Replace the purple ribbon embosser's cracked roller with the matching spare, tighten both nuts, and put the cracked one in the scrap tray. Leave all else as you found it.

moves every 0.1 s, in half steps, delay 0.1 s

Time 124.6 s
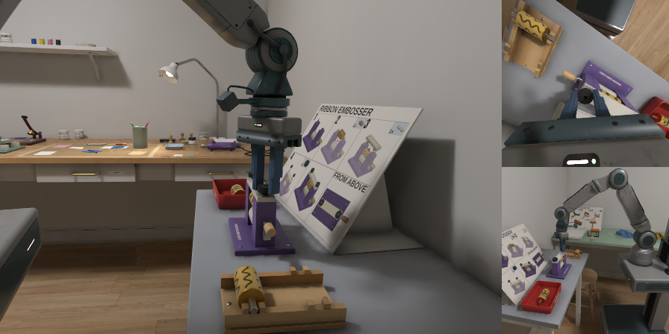C511 R508541397500600500438500578028e438436371

R501504499499616499500
R501504499499616499500
R501504499499616499500
R501504499499616499500
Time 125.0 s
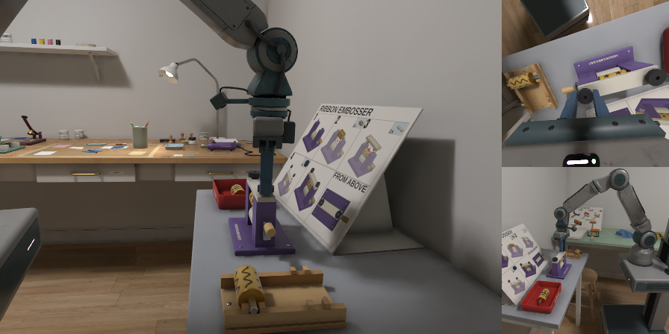C511 R508541397500600500516500599028e436436376

R501504499499618499500
R500504500499618499500
R500504500499616499500
R500504500500616500500
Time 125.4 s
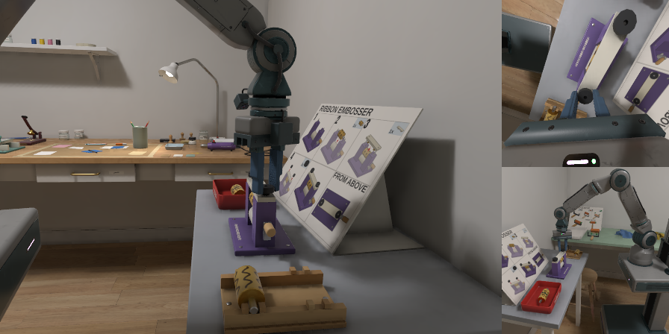C511 R508541397500600500584500554028e434437382

R500504500500616500500
R500504500499616501500
R500504500499610501500
R500504500500572500500
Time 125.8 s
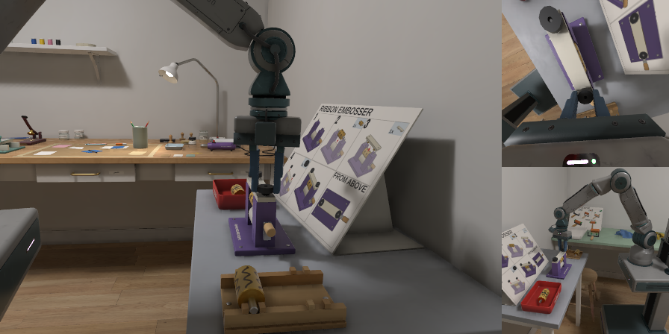C511 R508541397500600500597500474027e432439388

hold
hold
hold
R500502500499500501512
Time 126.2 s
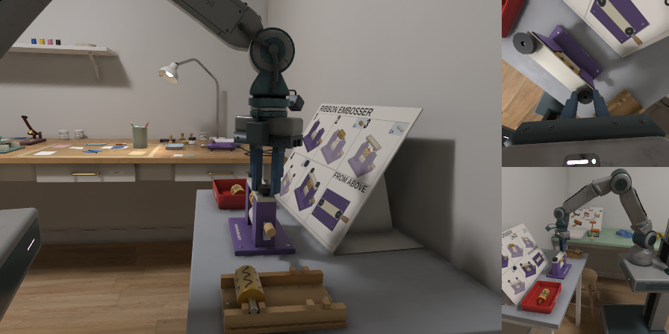C511 R508541397500600500584500446027e431439390

R500500500499494501500
R500498500500454500500
R500498500501412499500
R501498499500390500500
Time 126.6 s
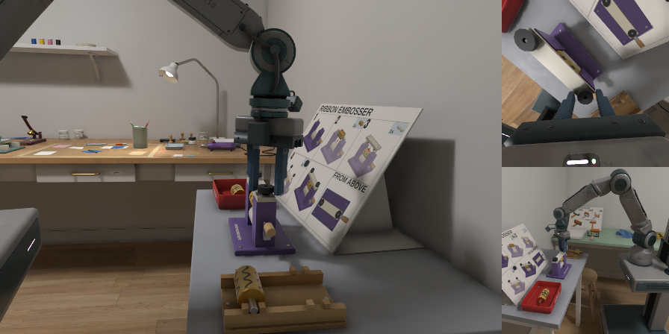C511 R508541397500600500590500457039e432439390

R500500500500386500500
R500498500501384501500
R499500499501384501500
R501500499500386500500
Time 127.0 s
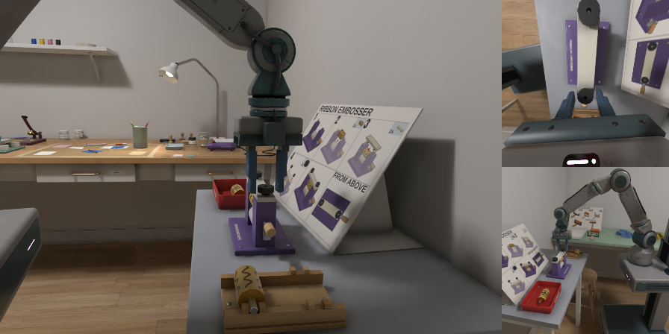C511 R508541397500600500593500536039e434437383

R500500500500386500500
R500498500500386500500
R500500500500384500500
R500500500500384500500
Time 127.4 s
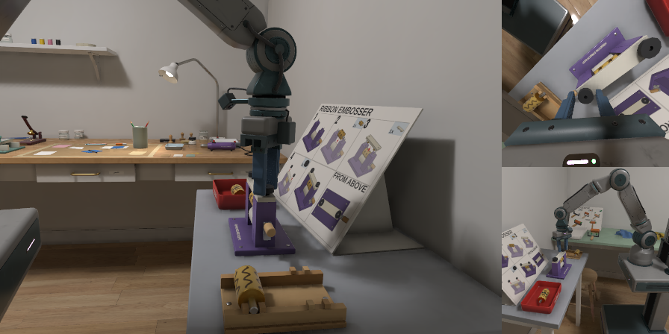C511 R508541397500600500546500589039e435436377

R500500500500386503500
R500500500500386503500
R500500500500386500500
R500500500500384500500
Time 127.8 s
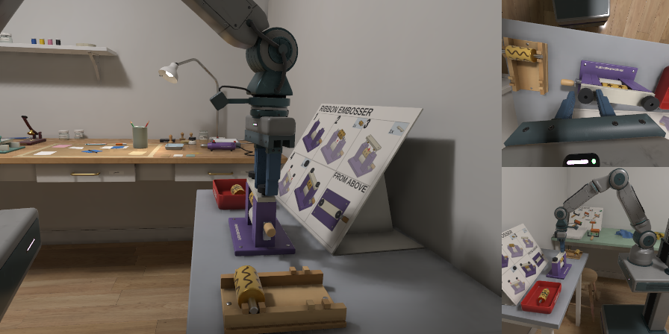C511 R508541397500600500455500589039e437436372

R500500500500384500500
R500500500500386500500
R500500500500386500500
R500500500500386500500
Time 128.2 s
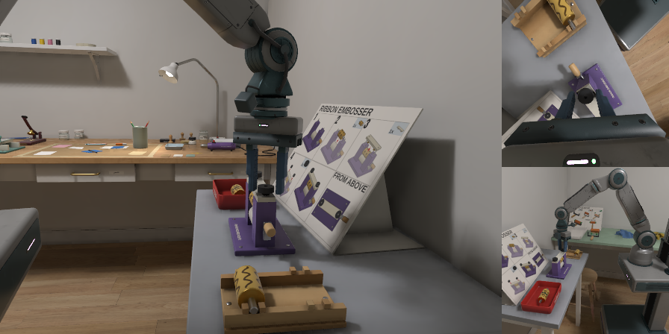C511 R508541397500600500404500527039e439436366

R501500499500386503500
R500500500500384503500
R500500500500384500500
R500500500500386500500
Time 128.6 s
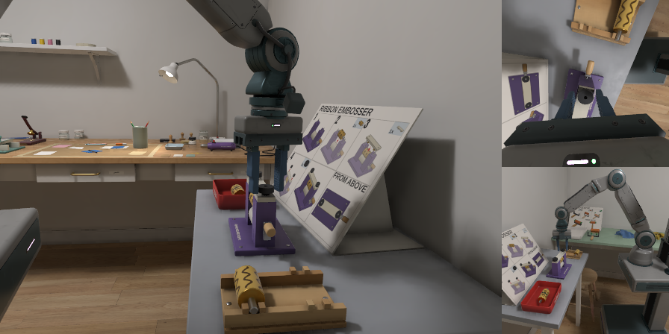C511 R508541397499600500416500446039e442437361

R500500500500394500500
R500500500500432500500e504502490
R500500500500474500500
hold
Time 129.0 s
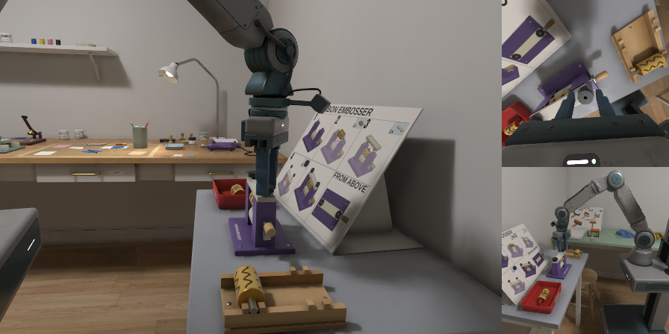C511 R508541397500600500470500405039e444438356

hold
R499500499500500500474
hold
R500500500
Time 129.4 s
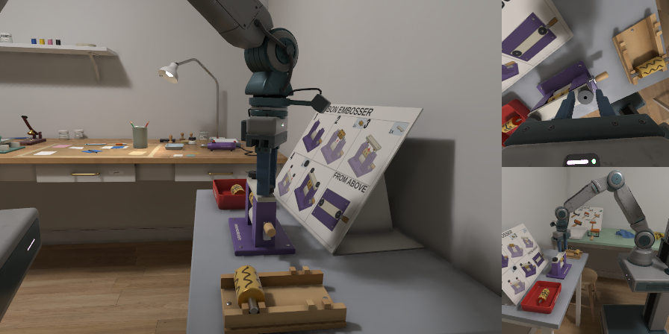C511 R508541397500600500472500404031e443438357

hold
R500500500500508500500
R500500500500546500500
R500500500500588500500
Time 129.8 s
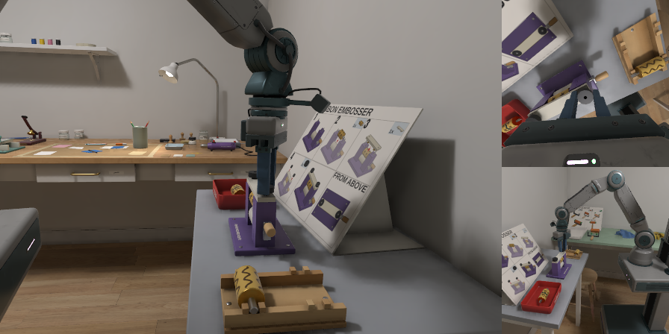C511 R508541397500600500470500404029e443438357

R500500500501610499500
R500500500501614499500
R500500500501616499500
R500500500500616497500
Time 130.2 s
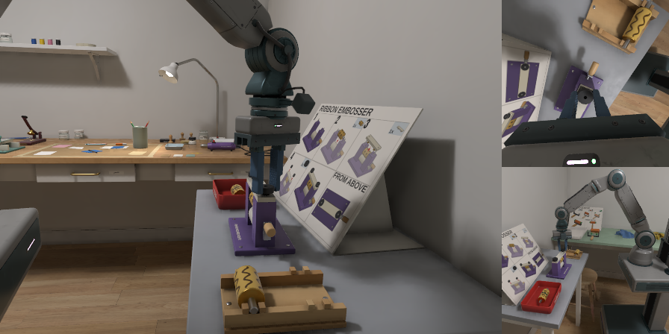C511 R508541397500600500415500447029e441437362

R500500500500614497500
R503500500499614499500
R503500500499616499500
R503500500499616499500
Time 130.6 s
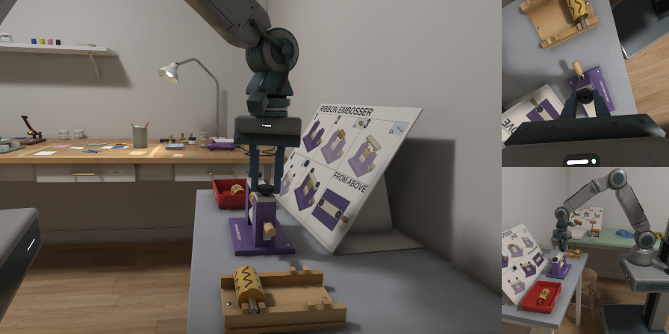C511 R508541397499600500404499528029e439436367

R503500500499614499500
R503500500499614499500
R503500500497616497500
R503500500497616497500
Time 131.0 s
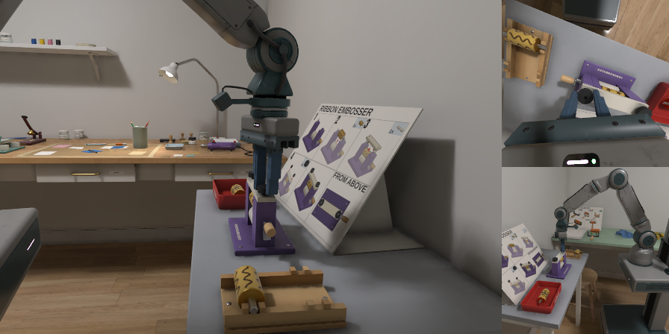C511 R508541397499600501456499590029e437436372

R503500500499614499500
R503500500499614499500
R503500500497616500500
R503500500497616500500
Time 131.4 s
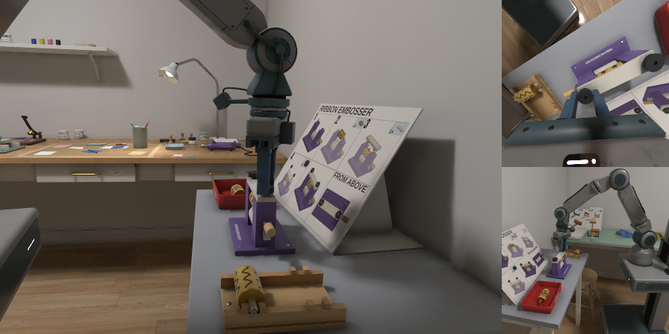C511 R508541397500600501537499593029e435436377

R503500500497614500500
R503500500497614500500
R503500500497616500500
R503500500497616500500
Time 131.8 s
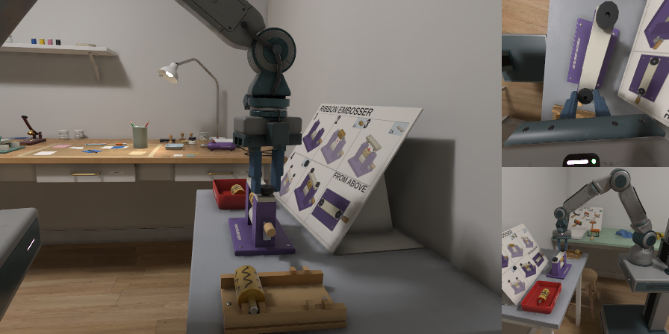C511 R508541397500600501594500535029e434437383

R503500500499614501500
R503500500500606500500
R503500500500568500500
R501500499500526500500
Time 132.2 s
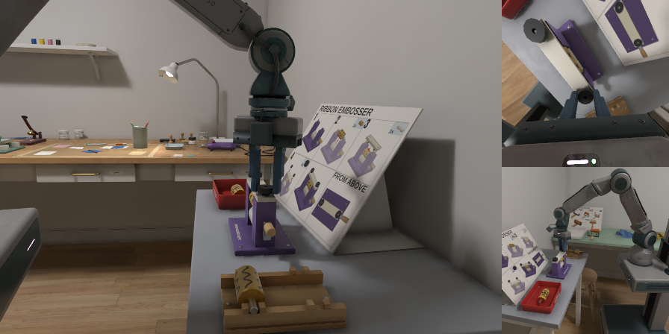C511 R508541397500600500590500456029e432439389

hold
R501500499500500500500
hold
R503500500500500500511
hold
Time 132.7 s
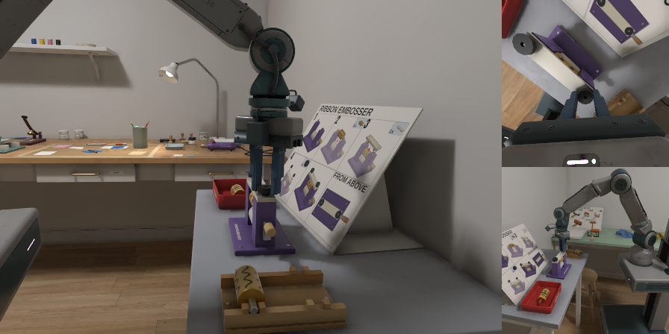C511 R508541397500600500584500445029e432439390

R500500500
hold
R499498499500492500500
R500500500500452500500
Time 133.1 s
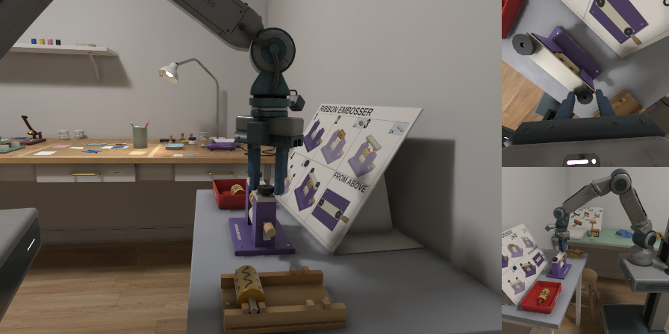C511 R509541397500600500584500445040e432440390

R500500500500410500500
R499500499500390500500
R499500499500386500500
R500500500500386500500
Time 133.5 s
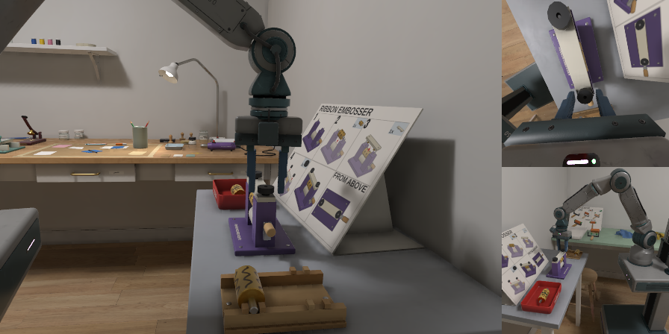C511 R508541397500600500600500505040e433438386

R501500499499386501500
R501498499499384501500
R500498500501384501500
R500500500501386501500
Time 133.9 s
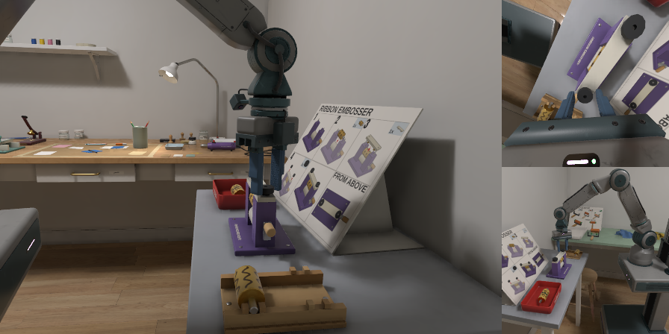C511 R509541397500600499563500578040e435437380

R500500500500386500500
R500500500500384500500
R500500500500384500500
R500500500500386500500
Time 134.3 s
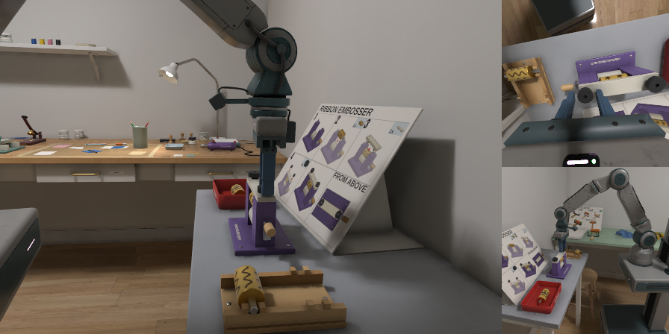C511 R508541397500600500484500599040e436436374

R500500500499386501500
R499500499499386501500
R500500500501386501500
R500500500501384501500
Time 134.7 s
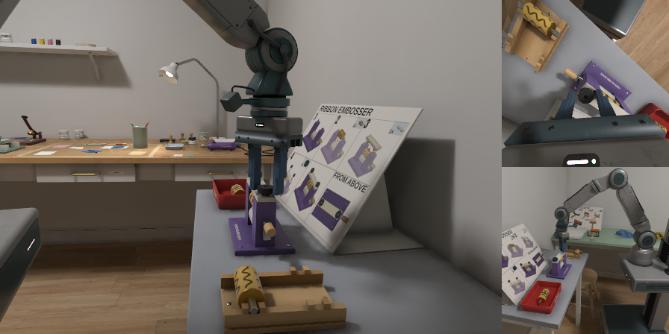C511 R508541397500600500417500555040e438436369

R500500500500384500500
R500502500500386500500
R499500499500386500500
R499500499500386500500
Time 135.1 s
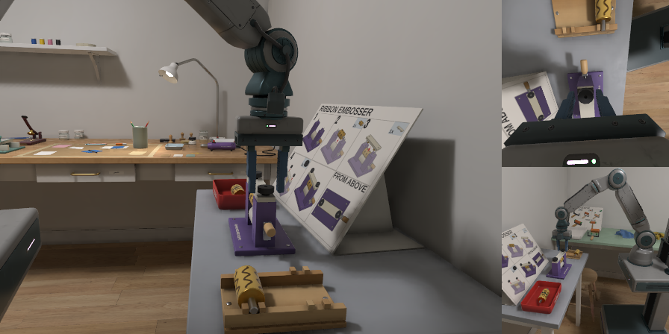C511 R508541397500600500401500485040e441437363

R500500500500386500500e508504480
R500500500499384501500
R500500500499392501500
R500500500500432500500
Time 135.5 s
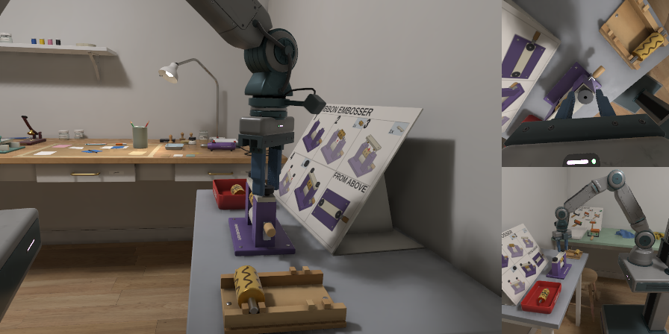C511 R508541397500600500453500412040e443437359

R500500500501474501500
hold
hold
hold
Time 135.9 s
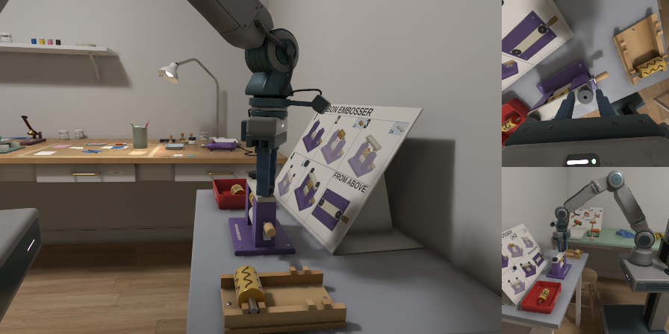C511 R508541397499600500473500404040e444438356

R500500500500500500474
hold
hold
hold
R500500500499526499500
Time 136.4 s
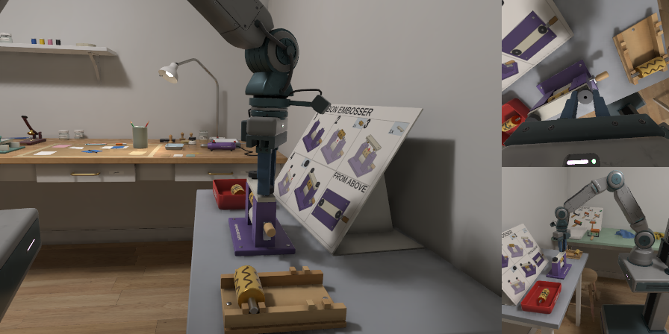C511 R508541397499600500473500404027e444438356

R500500500499570499500
R500500500501602499500
R500500500501614499500
R500500500499616499500
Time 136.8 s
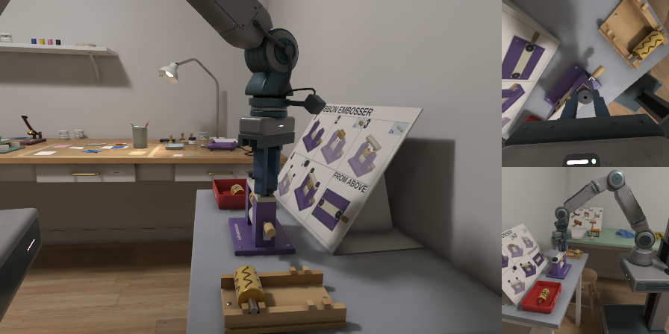C511 R508541397500600500435500424027e442437359

R500500500499614499500
R500500500499614499500
R500500500499616499500
R501500499499616499500
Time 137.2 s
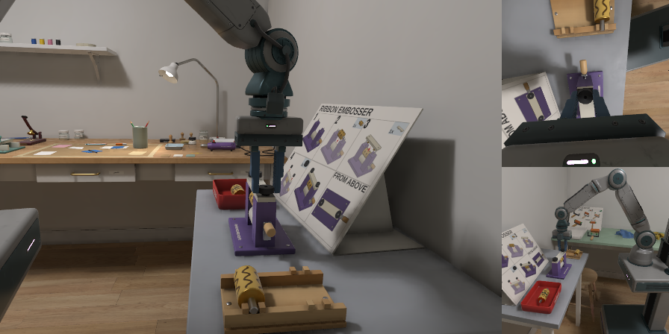C511 R508541397500600500400500497027e440437365

R501500499499614499500
R503500500499614499500
R503500500499616499500
R503500500499616499500
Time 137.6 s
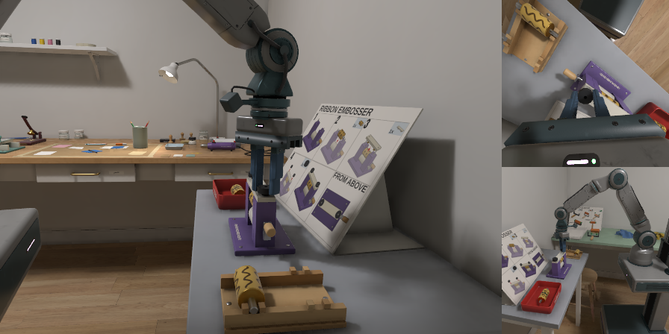C511 R508541397499600501431499572027e438436370

R503500500499614499500
R503500500499614499500
R503500500497616500500
R503500500497616500500
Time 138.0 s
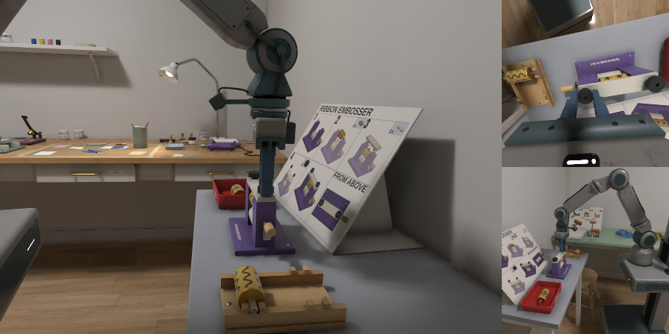C511 R508541397500600501507499600027e436436375

R503500500497614500500
R503500500497614500500
R503500500497614500500
R501500499497616500500
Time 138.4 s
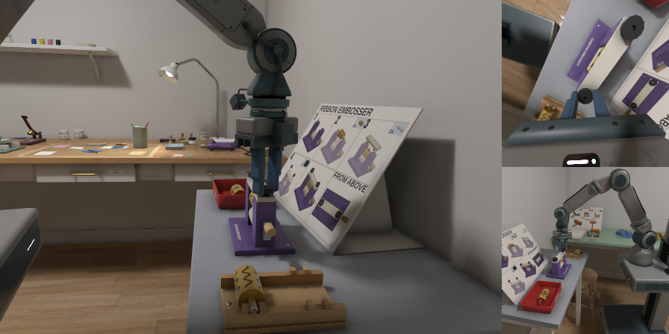C511 R508541397500600501579500562027e434437381

R501500499500616500500
R501500499500614500500
R503500500500614500500
R503500500500590500500
